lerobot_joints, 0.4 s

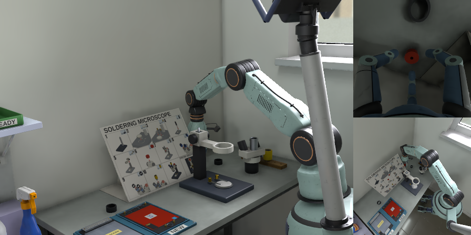R joints 36 45 65 7 61 -105, 491 -370 42, 0 0 -100, 41 91 0, 64, tips 0 -41 146, 35 20 147, -34 19 147. Torso joints 195. Base. Camera -147 1405 673, 37 -90 -24, -93 -37 -4
{"j1.pos": 36.0, "j2.pos": 45.4, "j3.pos": 65.2, "j4.pos": 7.1, "j5.pos": 61.1, "j6.pos": -104.9, "grip.pos": 45, "thumb_x.pos": 0.0, "thumb_y.pos": -40.8, "thumb_z.pos": 146.4, "index_x.pos": 34.9, "index_y.pos": 20.4, "index_z.pos": 146.6, "middle_x.pos": -33.5, "middle_y.pos": 19.2, "middle_z.pos": 146.5, "t1.pos": 194.9, "forward.pos": 0.0, "left.pos": 0.0, "turn_left.pos": 0.0}

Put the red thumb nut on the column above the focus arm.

{"j1.pos": 35.6, "j2.pos": 46.0, "j3.pos": 63.7, "j4.pos": 7.0, "j5.pos": 61.9, "j6.pos": -104.5, "grip.pos": 46, "thumb_x.pos": 0.0, "thumb_y.pos": -40.6, "thumb_z.pos": 146.4, "index_x.pos": 35.3, "index_y.pos": 20.1, "index_z.pos": 146.6, "middle_x.pos": -34.8, "middle_y.pos": 19.8, "middle_z.pos": 146.5, "t1.pos": 195.0, "forward.pos": -0.1, "left.pos": 0.1, "turn_left.pos": 0.0}
